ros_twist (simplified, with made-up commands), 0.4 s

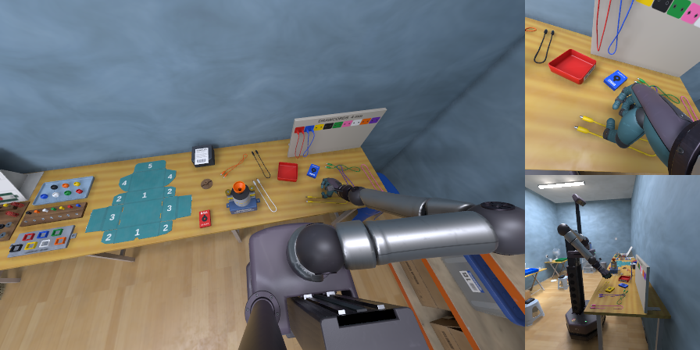R 372 -203 74, 3 32 -95, 98 -19 -3, 10, tips 17 29 107, 18 65 108, 6 44 74, -10 40 66, -22 39 59. Base. Camera 8 144 901, 51 -5 -86, -10 -99 0

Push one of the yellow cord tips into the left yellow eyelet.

twist: {linear: {x: -0.003, y: 0.000, z: -0.027}, angular: {x: 0.01, y: 0.00, z: 0.03}}
gripper: {position: 0.010}
thumb: {thumb_x: 0.000, thumb_y: 0.000, thumb_z: 0.000}
index: {index_x: 0.000, index_y: 0.000, index_z: 0.000}
middle: {middle_x: 0.000, middle_y: 0.000, middle_z: 0.000}
ring: {ring_x: 0.000, ring_y: 0.000, ring_z: 0.000}
little: {little_x: 0.000, little_y: 0.000, little_z: 0.000}
cmd_vel: {linear: {x: 0.000, y: 0.000}, angular: {z: 0.000}}
